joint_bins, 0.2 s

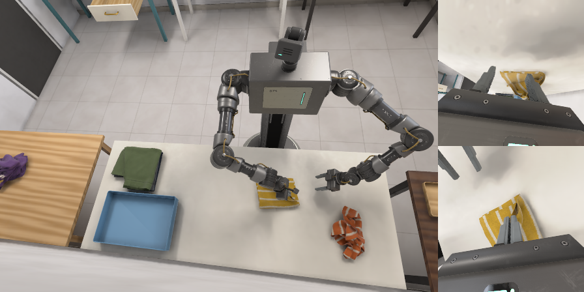R joints 82 8 -108 88 -45 -3 -97, 502 57 906, 1 44 -90, 100 -9 -3, 2. L joints 74 54 -117 107 -24 9 38, 417 224 862, -1 -65 -76, 99 -10 8, 64. Torso joints 821. Base. Camera 859 -123 2270, -41 -16 -90, -11 99 -12

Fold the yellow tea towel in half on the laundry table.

128 128 128 128 128 128 128 7 125 120 131 126 139 133 116 139 129 128 128 128
